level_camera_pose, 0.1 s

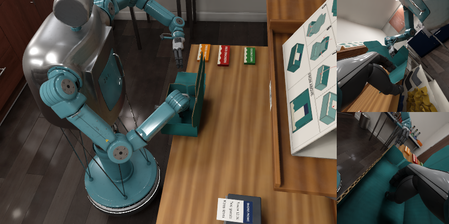R -39 1100 934, 1 100 1, 27 -1 96, 27, tips 16 29 123, 21 70 125, 4 72 125. L -51 1085 1236, 5 80 -59, -6 59 80, 55, tips 15 -12 124, 21 -82 125, 4 -82 125. Base. Camera 1977, -7 76 65, 100 10 0
R490775484501600501527499596027t500500500i500500500m500500500 L487771559505580441494559580055t500500500i500500500m500500500 B500500500

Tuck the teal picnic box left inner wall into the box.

R490777483500600500527500596034t500493502i500501500 L484774566509575435490566574055t501501499m499500500
